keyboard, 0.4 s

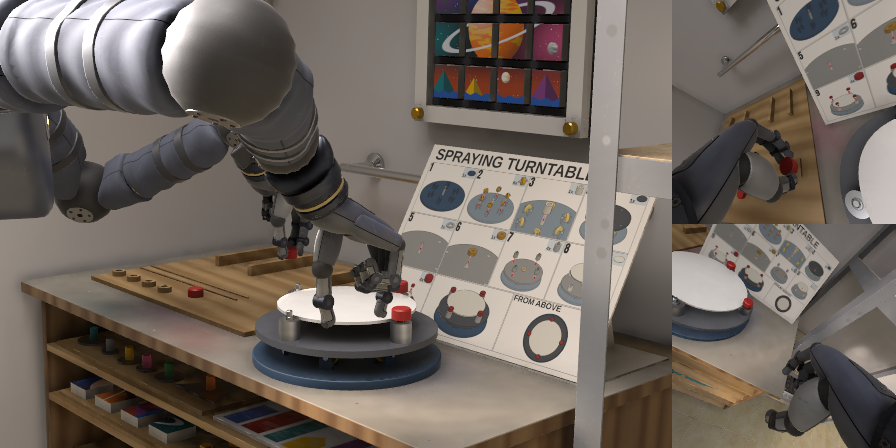R 25 310 1146, 0 100 0, 82 0 58, 36, tips 15 12 124, 15 81 125, 6 43 75, -10 40 66, -22 39 59. L -67 339 1605, 0 100 0, -46 0 -89, 19, tips 15 -29 124, 24 -62 125, 6 -63 125, -10 -42 57, -22 -41 51. Base. Camera 461, 0 18 98, 100 -1 0

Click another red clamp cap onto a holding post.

L> d15 s85 e16 x15
